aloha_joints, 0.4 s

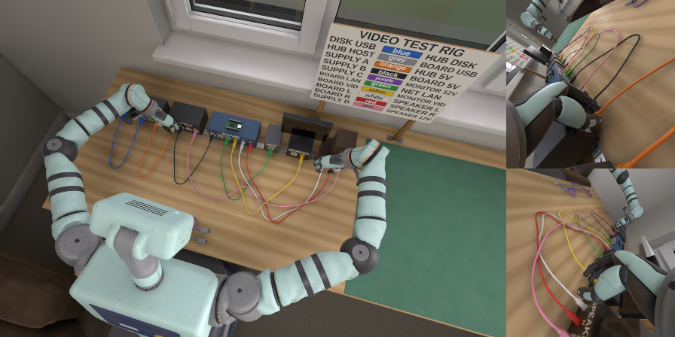R joints 99 84 -78 68 -73 100 60, 597 -384 863, 6 0 -100, -1 100 0, 20, tips 13 23 104, 20 56 105, 6 56 106. L joints 99 66 -80 71 -70 81 81, 633 223 795, 1 0 -100, 4 100 0, 5, tips 13 -29 105, 21 -46 105, 7 -47 106. Torso joints 91. Base. Camera 175 -255 1792, 36 11 -93, 27 -96 -1
[1.724, 1.156, -1.391, 1.246, -1.226, 1.415, 1.419, 0.06, 0.013, -0.029, 0.105, 0.021, -0.046, 0.105, 0.007, -0.047, 0.106, 1.728, 1.474, -1.361, 1.179, -1.266, 1.742, 1.053, 0.25, 0.013, 0.023, 0.104, 0.020, 0.056, 0.105, 0.006, 0.056, 0.106, 0.091, 0.000, 0.000, 0.000]

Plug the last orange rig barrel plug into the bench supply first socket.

[1.733, 1.125, -1.398, 1.177, -1.233, 1.440, 1.380, 0.00, 0.015, -0.051, 0.096, 0.018, -0.036, 0.101, 0.004, -0.035, 0.099, 1.728, 1.466, -1.363, 1.167, -1.267, 1.746, 1.050, 0.25, 0.013, 0.023, 0.104, 0.020, 0.056, 0.105, 0.006, 0.056, 0.105, 0.091, 0.000, 0.000, 0.000]
